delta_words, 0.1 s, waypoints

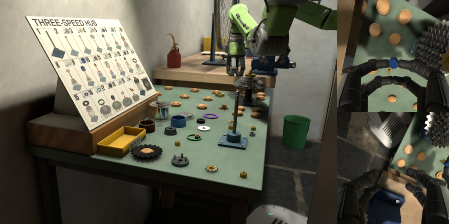R 464 150 1254, 0 100 0, -99 0 -13, 56, tips 19 -36 147, 18 36 147, -18 36 146, -18 -36 146. L 290 215 1215, 0 100 1, 4 1 -100, 12, tips 18 15 131, 18 -13 131, -18 -6 130, -18 6 130. Base. Camera 1111, 0 30 95, 100 -1 0

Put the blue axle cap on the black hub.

R right 1 away 1 tipaway 0 close 1t500500500i500500500m500500500r500499500 L right 13 up 50 near 60 tipaway 0 close 12t500494497i500510495m500507496r500493496 B500500501
